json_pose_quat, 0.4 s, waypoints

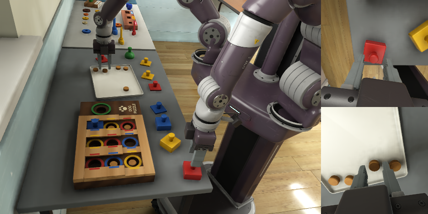R 350 -550 35, -1 0 -100, 95 -32 -1, 33. L 318 115 78, 0 0 -100, -50 -87 0, 40. Base. Camera 701 445 603, -46 -65 -60, -86 50 12
{"right": {"position": [0.350, -0.550, 0.035], "rotation": [0.004, -0.814, -0.581, 0.001], "gripper": 0.033}, "left": {"position": [0.318, 0.115, 0.078], "rotation": [0.000, -0.966, 0.258, 0.002], "gripper": 0.040}, "base": [0.000, 0.000, 0.000]}

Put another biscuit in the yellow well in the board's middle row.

{"right": {"position": [0.351, -0.548, 0.036], "rotation": [0.007, -0.815, -0.579, 0.000]}, "left": {"rotation": [-0.002, -0.968, 0.252, 0.005]}, "base": [0.001, 0.000, 0.000]}
